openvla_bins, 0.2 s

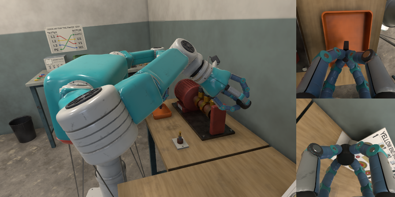R 258 5 507, 83 54 16, 6 19 -98, 23, tips 0 -17 121, 17 0 122, 0 19 122, -19 0 122. L 73 8 1022, -3 96 28, -54 23 -81, 1, tips 0 7 121, 7 0 122, 0 -7 122, -7 0 122. Base. Camera 505, -8 -91 -40

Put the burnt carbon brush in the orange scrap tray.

128 128 128 128 128 128 16 128 128 128 128 128 128 128 128 128 128 128 128 128 136 132 128 128 128 0 128 128 128 128 128 128 128 128 128 128 128 128 128 128 128
